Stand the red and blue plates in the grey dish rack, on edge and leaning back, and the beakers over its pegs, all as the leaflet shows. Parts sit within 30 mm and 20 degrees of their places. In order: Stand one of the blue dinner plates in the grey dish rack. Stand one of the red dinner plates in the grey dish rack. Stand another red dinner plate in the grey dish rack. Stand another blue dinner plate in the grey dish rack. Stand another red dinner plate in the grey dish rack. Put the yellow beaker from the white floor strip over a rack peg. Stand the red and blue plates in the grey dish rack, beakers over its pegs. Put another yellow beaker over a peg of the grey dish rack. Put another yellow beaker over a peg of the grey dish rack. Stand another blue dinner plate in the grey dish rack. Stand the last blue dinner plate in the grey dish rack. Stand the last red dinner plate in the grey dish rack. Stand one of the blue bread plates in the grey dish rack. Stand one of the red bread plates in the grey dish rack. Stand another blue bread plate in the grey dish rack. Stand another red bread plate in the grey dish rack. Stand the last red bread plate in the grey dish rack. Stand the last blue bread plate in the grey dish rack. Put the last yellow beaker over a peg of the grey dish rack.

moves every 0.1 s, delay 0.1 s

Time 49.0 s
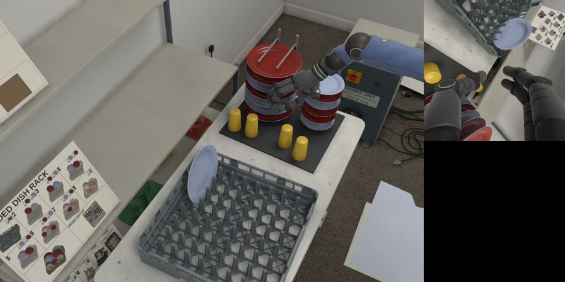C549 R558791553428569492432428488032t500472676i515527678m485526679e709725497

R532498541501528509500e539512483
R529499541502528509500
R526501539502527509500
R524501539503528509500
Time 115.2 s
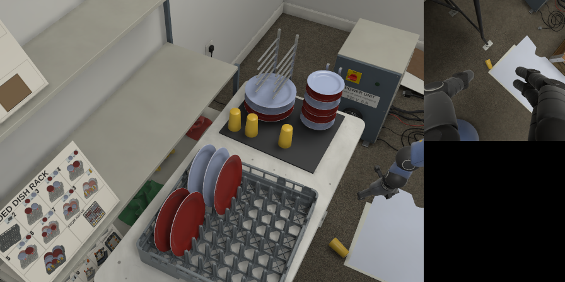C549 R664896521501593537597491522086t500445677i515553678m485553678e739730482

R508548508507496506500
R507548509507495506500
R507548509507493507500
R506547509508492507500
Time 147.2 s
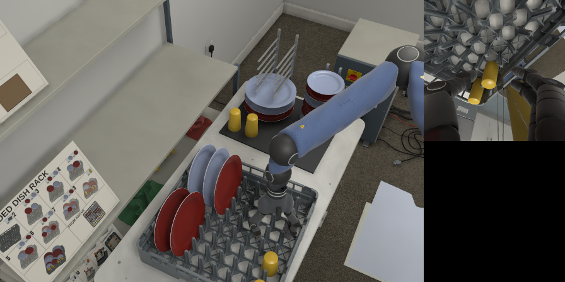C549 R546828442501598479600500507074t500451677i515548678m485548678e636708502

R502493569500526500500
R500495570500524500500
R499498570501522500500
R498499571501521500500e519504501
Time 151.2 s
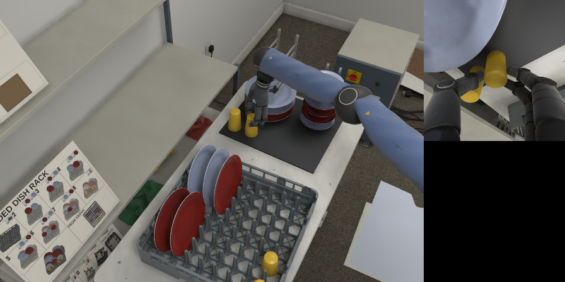C549 R537846587481598493537500407041t500468677i515534679m485529679e604737493

Rt500512497m500494498
Rt500512497i500491498m500493498
Rt500512497i500490498m500492498
hold
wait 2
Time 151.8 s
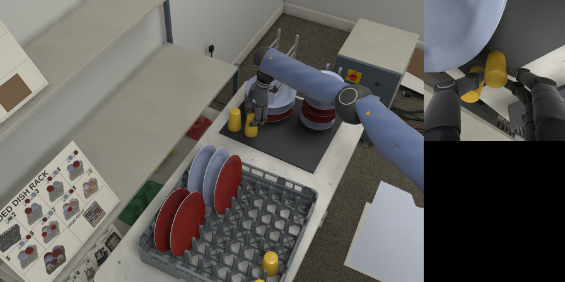C549 R537846587481598493537500407038t500470677i515533678m485529678e604737493

R502498495
R503498494
R503498493
R503497493
hold
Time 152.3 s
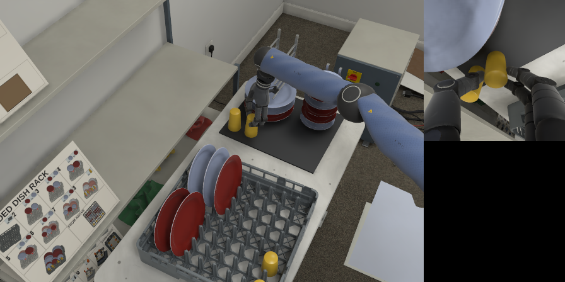C549 R537846586481598493537500407038t500470677i515533678m485529678e606736494

hold
hold
R502489495
R502479493
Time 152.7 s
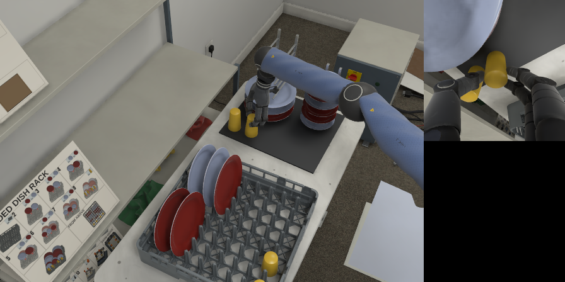C549 R537846586481598493537500407038t500470677i515533678m485529678e607735495

R502470484t500512496i500489497m500491497
R501467473t500511497m500492498
R502465463t500513496m500491497e545479514
R501466456t500514495i500487497m500490497
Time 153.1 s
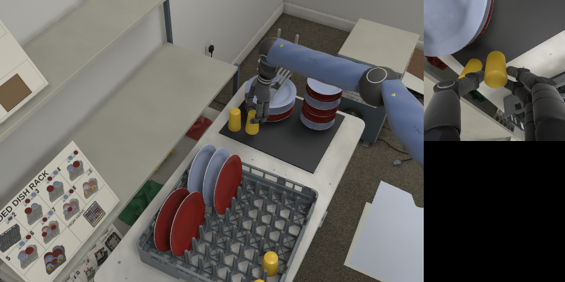C549 R537833579480598494536501407038t500470677i515533678m485529678e621725500

R502468450t500516495i500486497m500488497
R505469444
R509471439
R512473437i500486496
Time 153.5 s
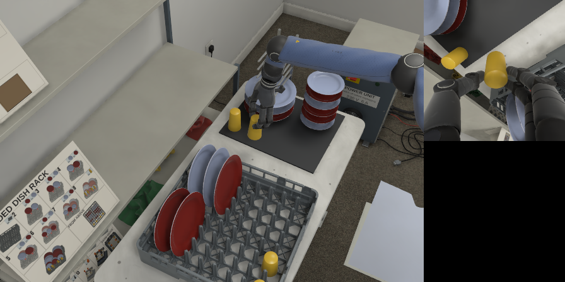C549 R539821558481598494536502407038t500471676i515533678m485529678e644716504

R513476436
R514481436498500500500
R514486435e531493499
R515491434e527491498
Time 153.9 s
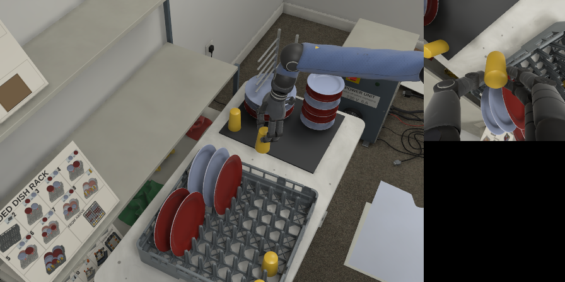C549 R545812532480598495536502407037t500471676i515533678m485529678e663713505

R516495433e525496498
R516499432e521502498
R516501433
R516504433
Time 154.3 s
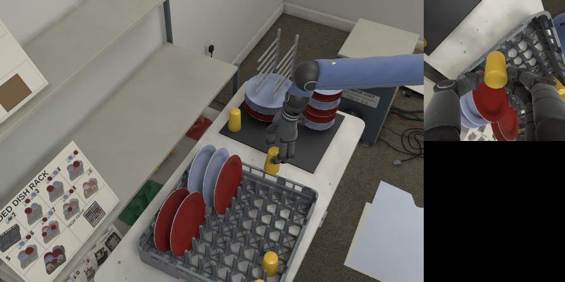C549 R552810505480598495536502407037t500471676i515533678m485529678e675710504

R516506434
R516508434e509506500
R516508436498500500500e508506500
R514508442e503506500
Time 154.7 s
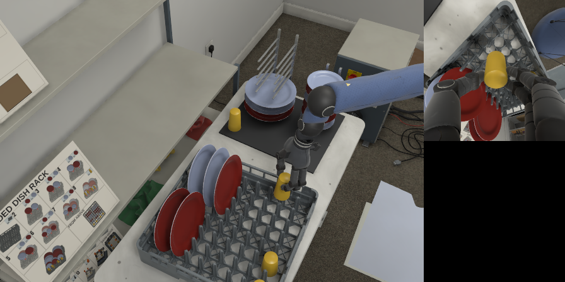C549 R559813478480598494536502407037t500471676i515533678m485529678e680712504

R512508452e499506500
R508506466
R505503478
Rt500515496i500487497m500490497
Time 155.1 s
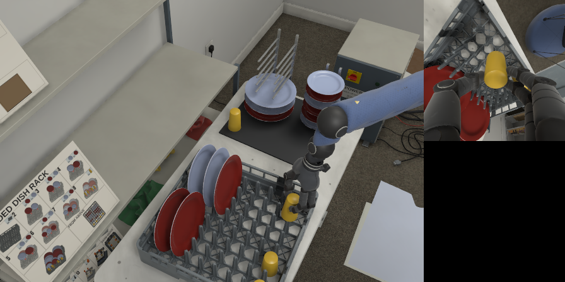C549 R563816461480598494536501407037t500471676i515533678m485529678e680714504

R501500496t500511497i500490498m500492498
hold
hold
hold
hold
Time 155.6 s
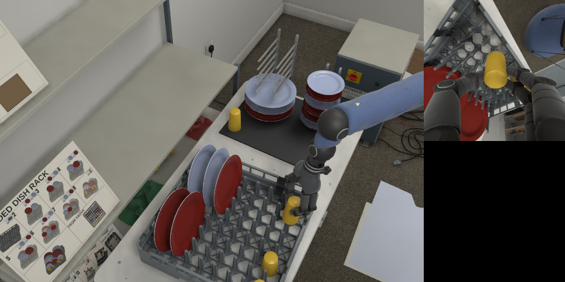C549 R564816460481598493536500407038t500470677i515533678m485529678e679714504

R499499500
R498499501
R498499500
hold
hold
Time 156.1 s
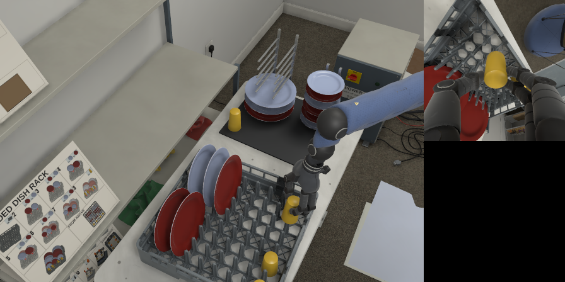C549 R563816460481598493536500407038t500470677i515533678m485529678e679714504

R500500499
R500506500
R500515501
R501527500
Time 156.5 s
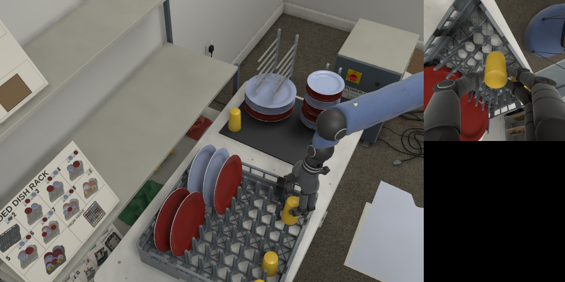C549 R563819461481598493536500407038t500470677i515533678m485529678e679715504

R501536499
R500539499i500489497e499521501
R500536499t500514496i500488497m500491498e499519501
R501528498t500515495i500486496m500489497e501514501
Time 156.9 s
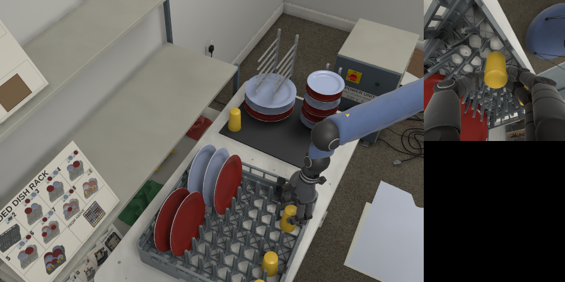C549 R563834461481598492536500407038t500470677i515533678m485529678e677723504

R500517498t500516495e503511500
R500508498
R500501499t500511497i500490498m500492498
hold
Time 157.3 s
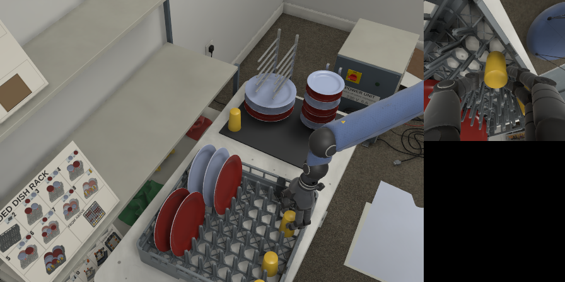C549 R563841461481598493536500407038t500471677i515533678m485529678e677727505

hold
R500499498t500508498i500492498m500494499
Rt500503499i500497499m500498499
Rt500499500i500501500m500501500
R500496499t500498500i500502500m500502500
R500487499t500497500i500503500m500503500
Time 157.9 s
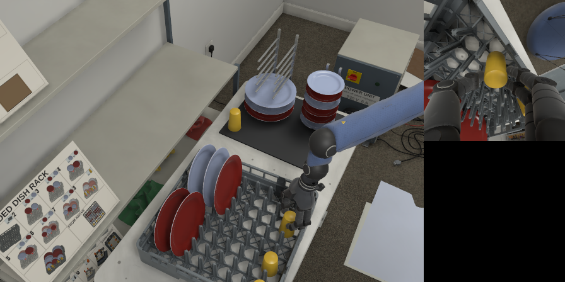C549 R564841461481598493536500407040t500469677i515534678m485530678e677727505

R500478500499502500500t500496500i500504500m500504500
R500474504496510500500t500493500i500505500m500506500
R501476510493518499500i500501500m500505500
R503483513491523499500
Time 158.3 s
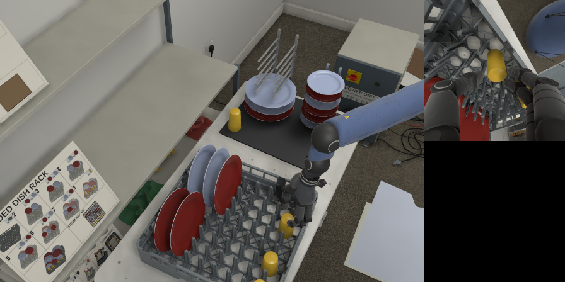C549 R564834462480598492531498405049t500464677i515538678m485534678e679724504

R503489513490525499500e521500496
R503494515489526499500e523503497
R503496518490526500500e525504496
R504497524490526502500
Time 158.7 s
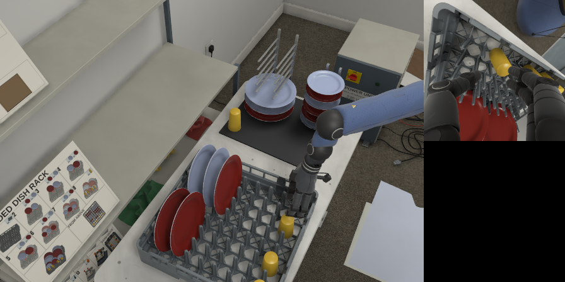C549 R565829468478596485496484401054t500461677i515538678m485537678e687724503

R505499529491526504500
R506499535492527505500
R506499539492527507500
R505500542493526508500
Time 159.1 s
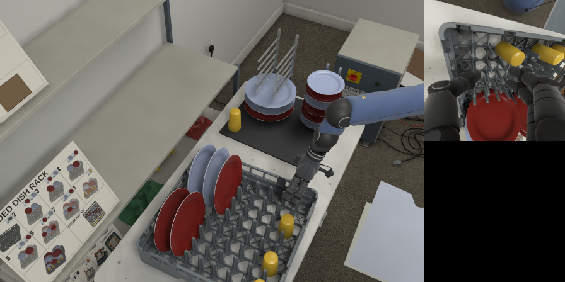C549 R566829480468593483460470413054t500461677i515538678m485537678e700727500

R506500544494526509500
R506501545494526509500e534508486
R506500546495526510500e532507486
R505501547496526511500e528506487
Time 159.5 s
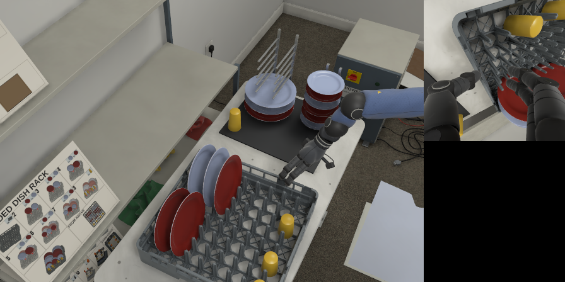C549 R568829499452587488435456437054t500461677i515538678m485537678e715731495

R506502547496526511500
R505500549496527511500
R505501549497527511500
R505502549498526511500
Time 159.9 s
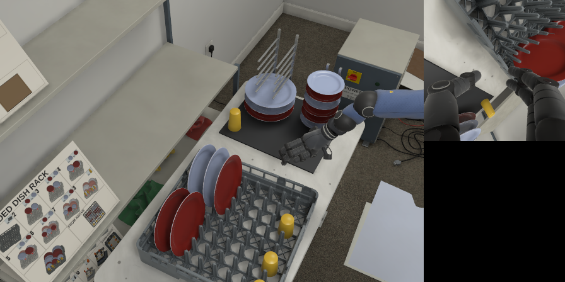C549 R570830520439579503425442468054t500461677i515538678m485537678e725733490

R505502548498526512500
R504501548498527512500
R505502549499527512500
R504502549500527511500e497509501
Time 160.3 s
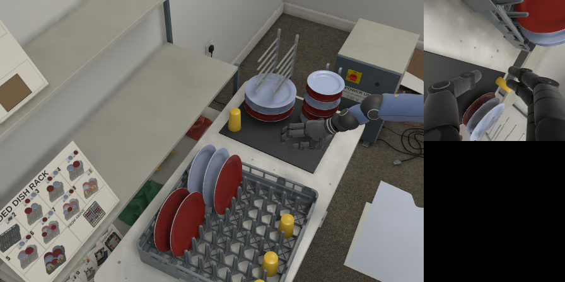C549 R571831542432570524428430500054t500461677i515538678m485537678e729737487

R504503549500527511500e493510503
R502502548501527511500e488513505
R502503548502527511500e483515507
R501503547504527510500e478516509
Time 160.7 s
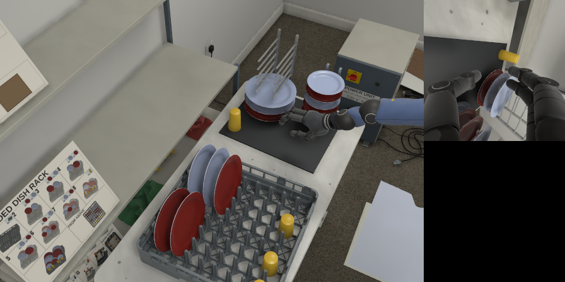C549 R573833564436560548445421527054t500461677i515538678m485537678e726741488

R501503545505527510500
R500503540505525508500
R500503533505522507500
R499501523505517505500
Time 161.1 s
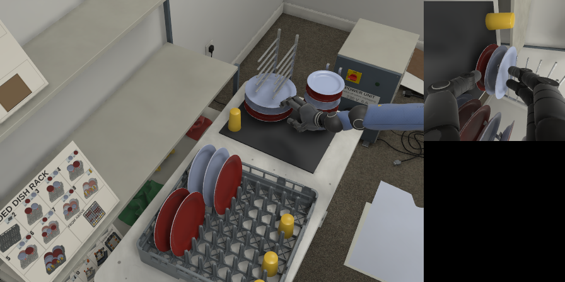C549 R574835585451550571469413540054t500461677i515538678m485537678e717747492

R499501513504511503500
R498499505503506501500
hold
hold
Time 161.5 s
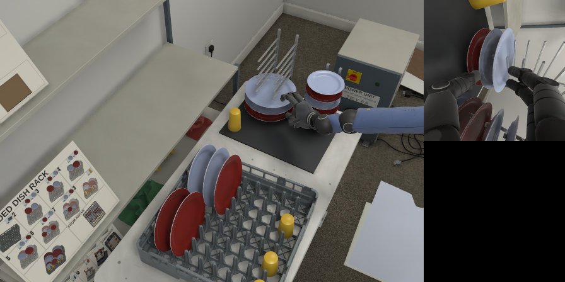C549 R575836593461544581481410540054t500461677i515538678m485537678e711752494

hold
hold
hold
R499499500t500506500i500494500m500495500
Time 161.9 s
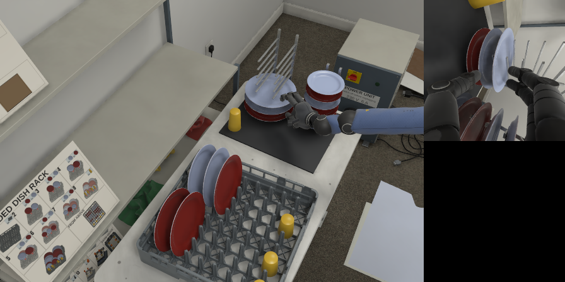C549 R574836592462544581481410540054t500461677i515538678m485537678e710752494

R499499501
R498500502t500506500i500494500m500495500
R498500502t500506500i500494500m500495500
R498501503t500506500i500494500m500495500
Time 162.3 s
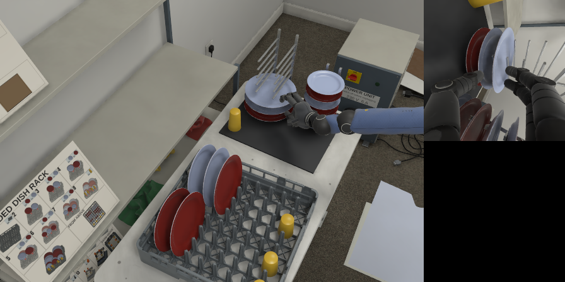C549 R574836594462544581481410540042t500467677i515531678m485532678e709753494

R497501504t500506500i500494500m500495500
R497501505t500506500i500494500m500495500e491501503
R497501506t500506500i500494500m500495500
R497501507t500506500i500494500m500495500
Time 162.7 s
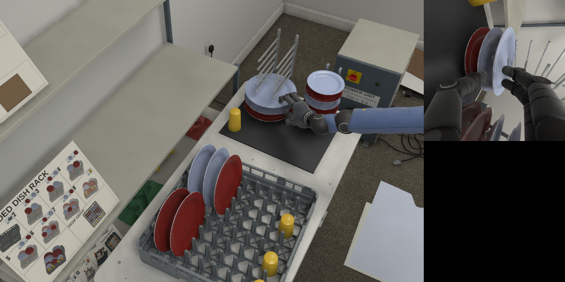C549 R573838596462544581481410540028t500475677i515524678m485526678e707753495

R496503506t500506500i500494500m500495500
R497502506t500506500i500494500m500495500
R497501505t500506500i500494500m500495500
R497500504t500506500i500494500m500495500
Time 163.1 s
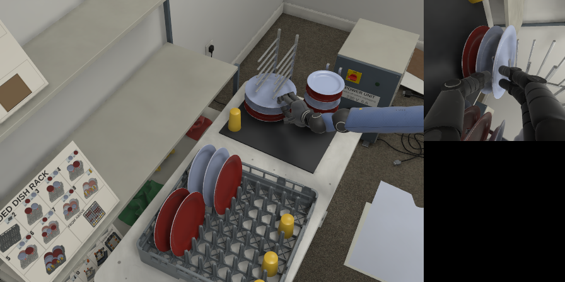C549 R571839599462544581481410540013t500482677i515517678m485520678e704754495

R498500503t500506500i500494500m500495500
Rt500503500i500494500m500495500
Rt500500499i500494500m500495500
Ri500499499m500495500
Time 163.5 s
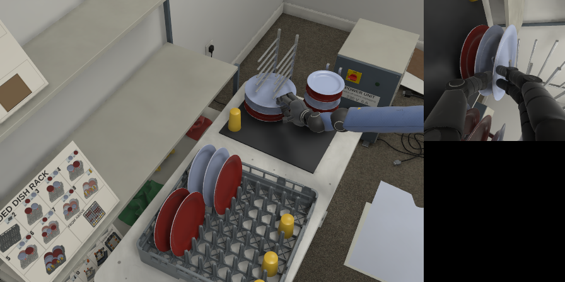C549 R570840601462544581481410540003t500487677i515511679m485514678e703755496

Rm500495500
Ri500497499m500498500
Rt500510496i500489496m500493497
Rt500519491i500482492m500486493
Rt500526486i500477489m500481490
Rt500525487
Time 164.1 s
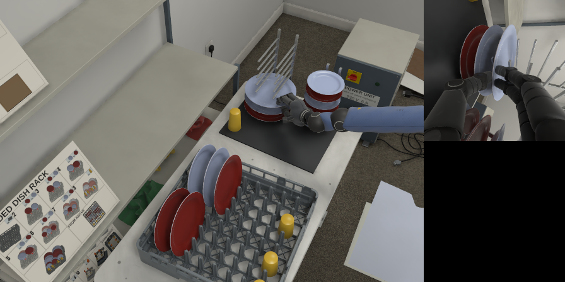C549 R570840601462544581481410540000t500488676i515509678m485510678e703755496

Rt500524487
hold
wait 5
R500493488
R499488476
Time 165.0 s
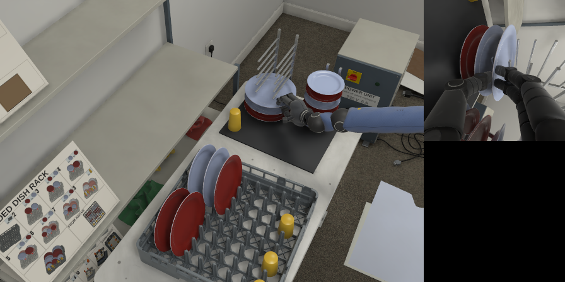C549 R570840601462544581481410539000t500488676i515509678m485509677e703755496

R497483466
R496481462e510493498
R495480460499500500500e510493498
R495478461498500499500e510492498
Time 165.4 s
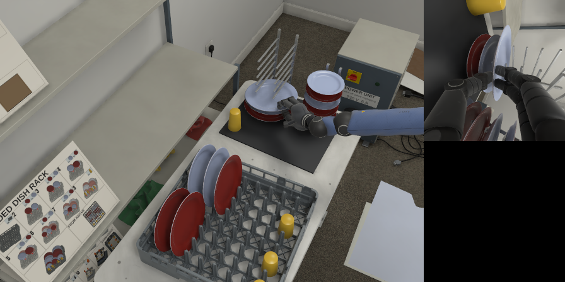C549 R570835588462544581481410539000t500489675i515509678m485509677e708753495

R495472463495500498500e508489499
R495465467492500497500e504485501
R495463475489500495500e497478506
R496463485488500494500e487473509
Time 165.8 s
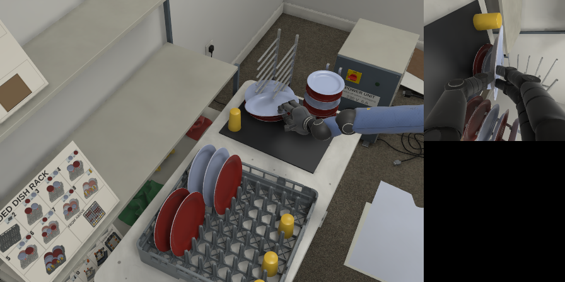C549 R568824573463550578479413545000t500489675i515509678m485509677e712748494

R497463490487500493500
R498462490485500492500t500522489m500480490
R498456488482499491500
R497451485481497490500e471472512
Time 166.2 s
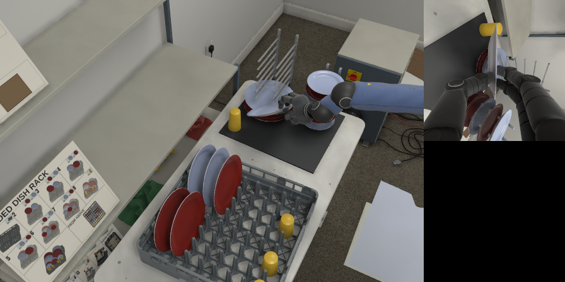C549 R567811567467566568471425559000t500490675i515508678m485510678e707738497

R497454474485489490500e485472507
R497460463490479491500
R498466457494473493500
R497470457496471494500
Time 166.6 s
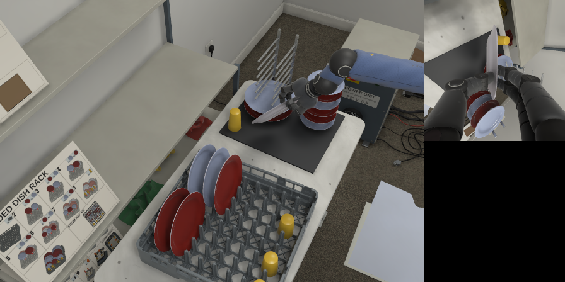C549 R567794557467581548452442566000t500490674i515509679m485510678e702728499

R495474457497470495500
R493477456498469495500t500520490i500477488
R491480455498469496500
R490484453499469496500e501492499
